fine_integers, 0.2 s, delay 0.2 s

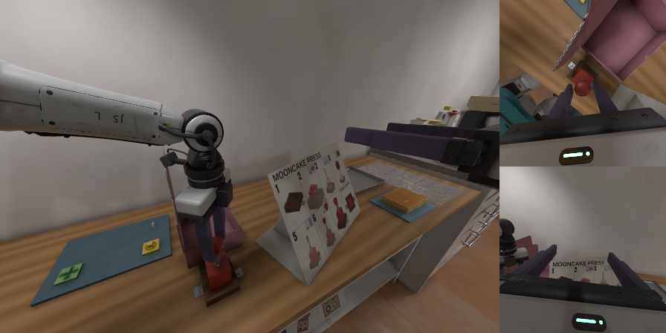R 453 -255 385, 90 43 -7, 43 -90 -4, 128. L 435 59 139, 0 0 -100, 95 -30 1, 50. Base. Camera 162 -5 457, 91 -5 -42, -6 -100 0
45316,-25505,38533,-20399,-4262,-18894,12800,43499,5857,13863,25299,18540,28,4964,0,0,0

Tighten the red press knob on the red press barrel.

45314,-25502,38543,-20403,-4264,-18892,12800,43468,5839,13904,23181,21135,31,4964,-14,0,0
